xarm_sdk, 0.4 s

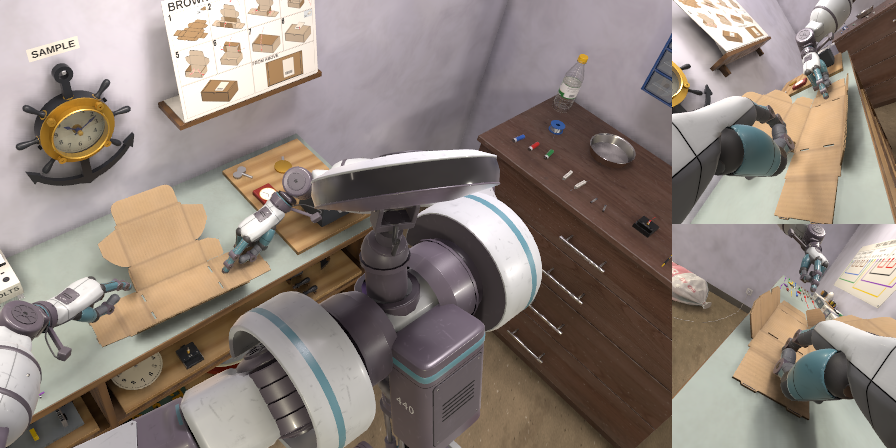R 616 -116 -9, 0 28 -96, 8 96 28, 0, tips 45 95 117, 40 136 150, 7 50 80. L 615 287 80, 15 -31 -94, -39 85 -35, 0, tips 45 -96 117, 40 -136 150, 8 -50 80. Base. Camera -292 508 1367, 47 -49 -74, -63 -77 11
right.set_servo_cartesian([616.4, -116.5, -8.8, 163.9, -1.1, 175.8])
right.set_gripper_position(0)
right.move_thumb(44.7, 95.5, 117.5)
right.move_index(40.2, 135.8, 149.7)
right.move_middle(7.1, 50.3, 80.2)
left.set_servo_cartesian([615.1, 287.1, 79.7, -159.6, 0.3, -155.2])
left.set_gripper_position(0)
left.move_thumb(44.7, -96.0, 117.5)
left.move_index(40.1, -136.2, 149.5)
left.move_middle(7.5, -50.2, 80.3)
base.move(0.0, 0.0, 0.0)

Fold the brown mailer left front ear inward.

right.set_servo_cartesian([614.5, -120.3, -26.1, 168.3, -0.6, 176.3])
right.move_thumb(44.8, 95.7, 116.9)
right.move_index(38.2, 110.5, 155.8)
right.move_middle(7.2, 50.0, 81.0)
left.set_servo_cartesian([611.1, 295.4, 76.2, -160.8, 0.2, -159.3])
left.move_thumb(44.5, -96.0, 117.8)
left.move_index(40.4, -136.5, 149.4)
left.move_middle(7.5, -50.2, 80.2)
base.move(0.1, 0.0, 0.0)
